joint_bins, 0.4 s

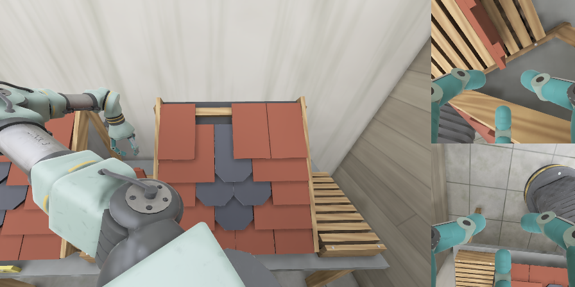R joints 15 123 -10 109 -90 104 34, 299 -496 1283, 0 0 -100, -56 83 0, 41, tips 0 -29 147, 25 14 147, -25 14 147. L joints 63 127 -88 88 -96 83 -9, 52 728 1095, 1 1 -100, 55 84 2, 41, tips 0 29 147, 25 -14 147, -25 -14 147. Torso joints 500. Base. Head 56 38. Camera 70 72 1548, 45 65 -62, 82 -57 0

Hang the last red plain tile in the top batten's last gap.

128 128 128 128 128 128 128 73 128 128 128 128 128 128 128 128 128 154 125 86 111 129 107 117 74 128 128 128 128 128 128 128 128 128 129 128 128 128 128 128
